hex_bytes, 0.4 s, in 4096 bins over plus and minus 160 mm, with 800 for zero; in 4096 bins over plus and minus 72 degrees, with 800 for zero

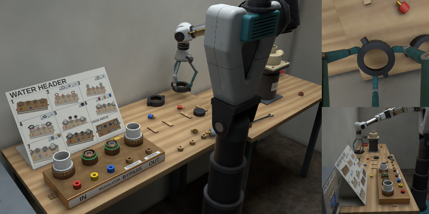R 119 717 1605, 0 100 0, -100 0 7, 84, tips 0 -47 199, 43 25 199, -42 24 199. Base. Camera 787, 1 47 88, 100 -1 0

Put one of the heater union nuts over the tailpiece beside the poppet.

C438C872D80B8038009AF800800800800800800800800800800800800
